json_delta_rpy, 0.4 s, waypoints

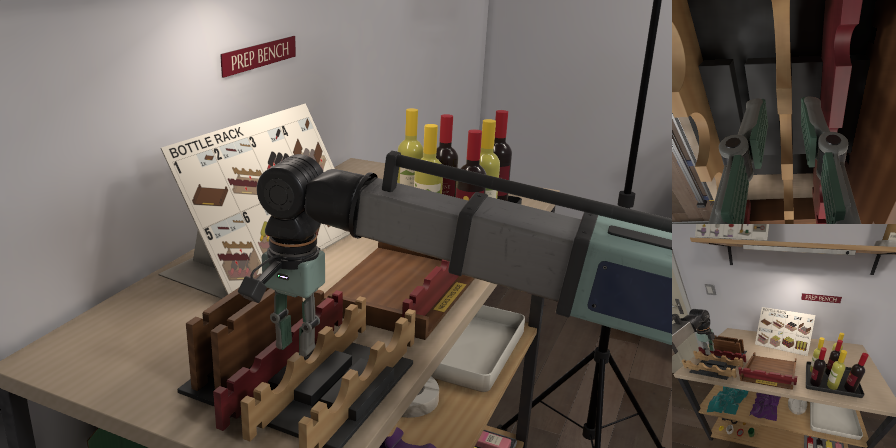R 718 46 97, 0 0 -100, 100 -2 0, 25. Camera 244 817 642, 43 -82 -38, -88 -47 0

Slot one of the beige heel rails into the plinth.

{"arm": {"position": {"x": 0.4, "y": 0.0, "z": -41.7}, "rotation": {"roll": 0.0, "pitch": -0.1, "yaw": 0.0}}}
